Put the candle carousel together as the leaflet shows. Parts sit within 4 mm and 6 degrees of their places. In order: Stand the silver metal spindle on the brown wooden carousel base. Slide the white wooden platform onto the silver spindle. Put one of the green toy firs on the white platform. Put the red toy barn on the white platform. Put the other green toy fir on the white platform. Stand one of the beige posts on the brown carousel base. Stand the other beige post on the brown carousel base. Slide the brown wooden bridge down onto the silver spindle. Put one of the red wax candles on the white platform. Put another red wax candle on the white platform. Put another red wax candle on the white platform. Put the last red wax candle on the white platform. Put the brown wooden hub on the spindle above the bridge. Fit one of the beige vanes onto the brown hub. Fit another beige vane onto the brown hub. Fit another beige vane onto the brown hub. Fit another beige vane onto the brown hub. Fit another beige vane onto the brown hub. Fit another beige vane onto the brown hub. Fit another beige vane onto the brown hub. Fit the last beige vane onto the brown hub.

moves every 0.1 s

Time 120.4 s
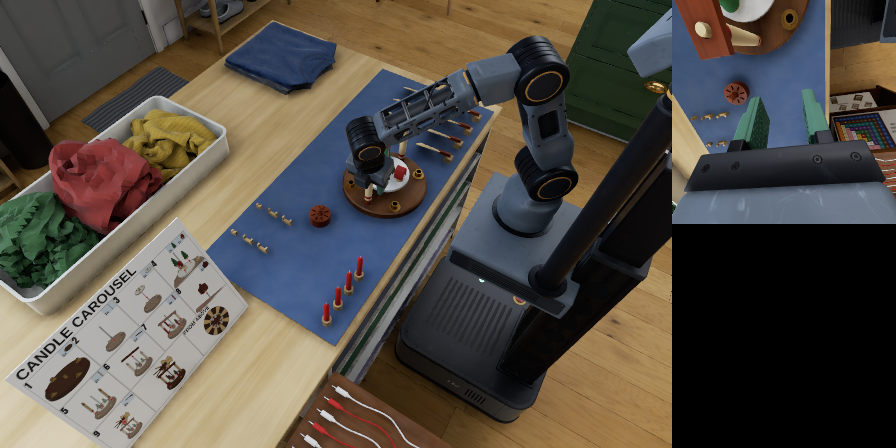C553 R523712442517596523585498447040e590630439

R490523454499501501500
R488524454499501501500
R487524455499501502500
R488524457
R489523460499500501500
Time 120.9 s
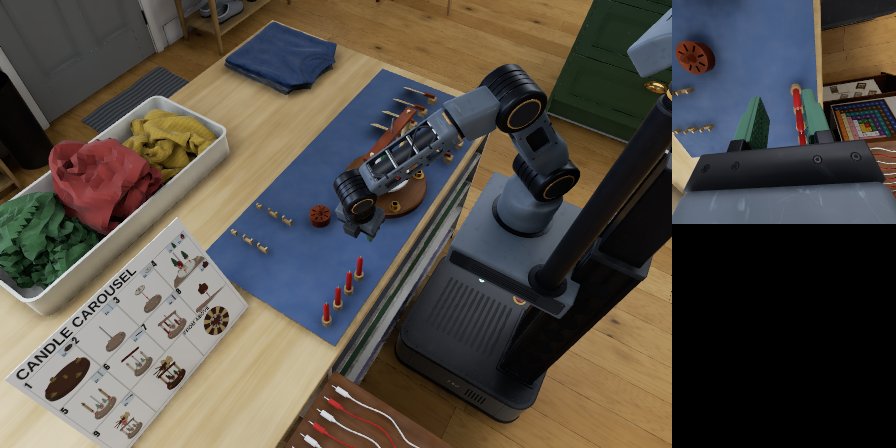C553 R516726415515596522584499445040e579638429

R490518469
R493512479499500501500
R496507489
R499503497499500501500
R500500500
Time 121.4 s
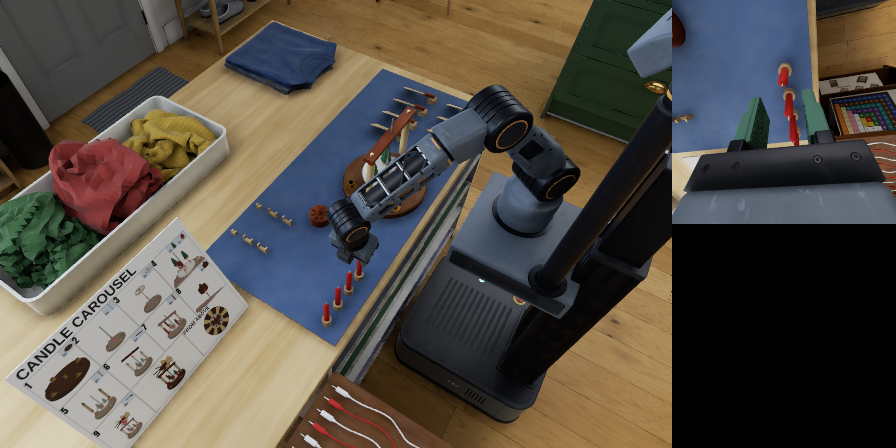C553 R513732404515597521584499446040e574644423

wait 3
R500500501
R500500501
hold
hold
R502508502500500500488
